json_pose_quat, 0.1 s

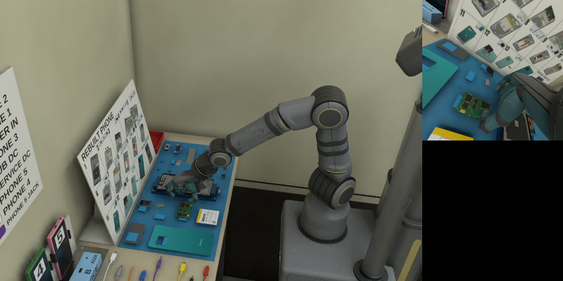R 484 29 34, 2 12 -99, 97 -26 -1, 29, tips 13 11 91, 13 68 92, 6 36 62. Base. Camera 265 979 928, 12 -81 -57, -99 -16 3
{"arm": {"position": [0.484, 0.029, 0.034], "rotation": [0.043, -0.792, -0.608, -0.046], "gripper": 0.029, "thumb": [0.013, 0.011, 0.091], "index": [0.013, 0.068, 0.092], "middle": [0.006, 0.036, 0.062]}, "base": [0.000, 0.000, 0.000]}

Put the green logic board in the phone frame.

{"arm": {"position": [0.477, 0.040, 0.030], "rotation": [0.046, -0.739, -0.671, -0.042], "thumb": [0.012, 0.011, 0.090], "middle": [0.005, 0.036, 0.062]}}
